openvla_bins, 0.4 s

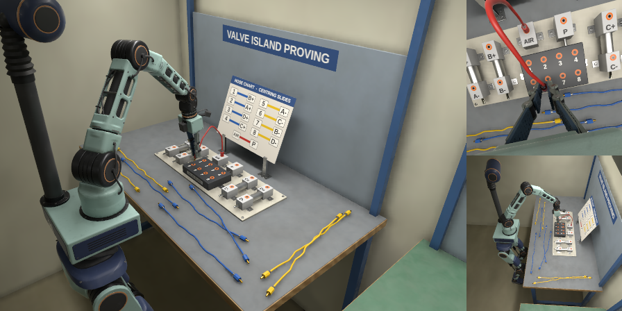R -165 -15 1619, 9 83 56, 67 36 -65, 15. Base. Camera 899, 2 -88 -48

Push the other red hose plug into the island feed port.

197 122 126 161 150 98 0 128 128 128
